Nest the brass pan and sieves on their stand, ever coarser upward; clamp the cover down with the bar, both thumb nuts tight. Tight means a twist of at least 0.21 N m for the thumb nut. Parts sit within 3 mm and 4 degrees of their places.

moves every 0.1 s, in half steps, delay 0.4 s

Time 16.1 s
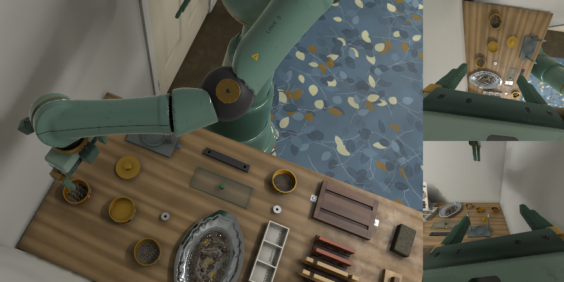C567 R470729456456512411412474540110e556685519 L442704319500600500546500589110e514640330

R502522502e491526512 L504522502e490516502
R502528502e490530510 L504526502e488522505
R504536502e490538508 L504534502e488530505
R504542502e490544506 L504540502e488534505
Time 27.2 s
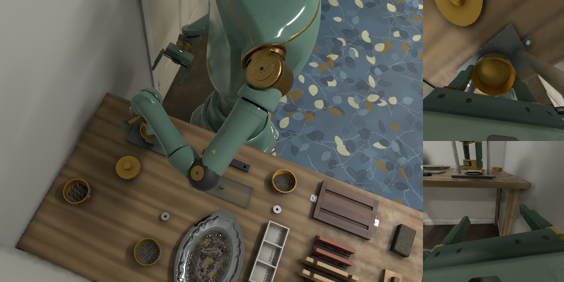C567 R470829456456512411412474540110e551780528 L465811386500600500468500595082e509747329

Le494496500
hold
hold
hold
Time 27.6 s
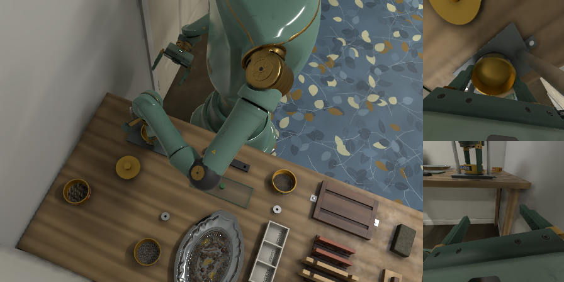C567 R470829456456512411412474540110e551780528 L465815386500600500468500595082e510749330

L502500500500498500516
hold
hold
hold
L502492502
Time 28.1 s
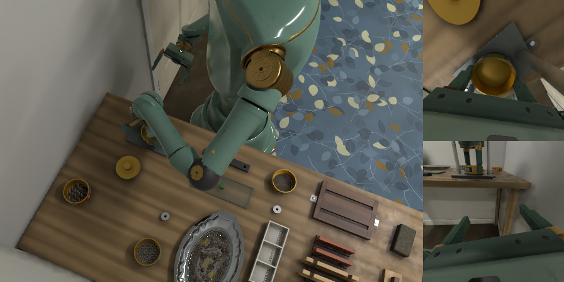C567 R470829456456512411412474540110e551781528 L465815386500600500468500595082e509749330

L502480500
L502462490
L503442476
L504434454498500502500
L505444428498498504500
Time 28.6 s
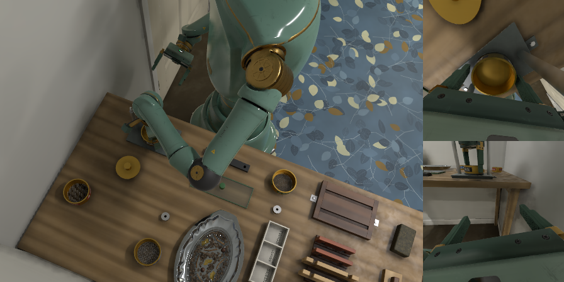C567 R471829456456512411412474540110e551781528 L465815386500600500468500595098e509749330

L504462408498498504512
L503478396498498504500
L503490394
L503496394498498502500
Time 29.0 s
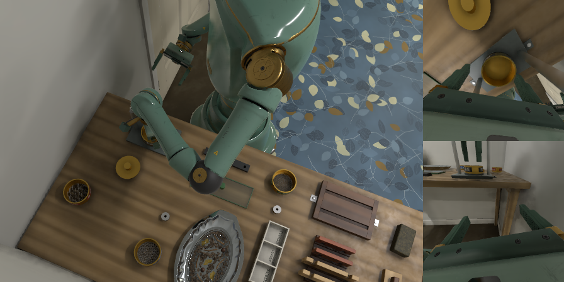C567 R470829456456512411412474540110e551781528 L465804381499600499468500595098e511742325

L503496394498496504500
L503496392498496506500
L503496392
L503498394498498504500
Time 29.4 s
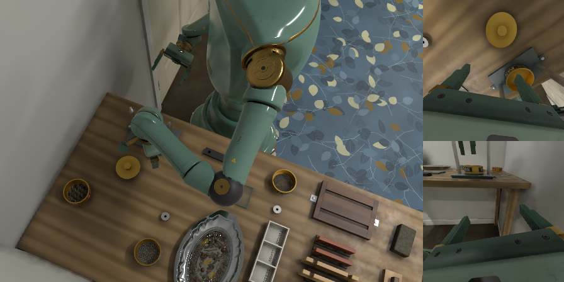C567 R471829456456512411412474540110e551781528 L466798360497600499466500594098e524734315

L503498394498498504500
L505496392496496504500
L505496392496496504500
L503496394498498506500
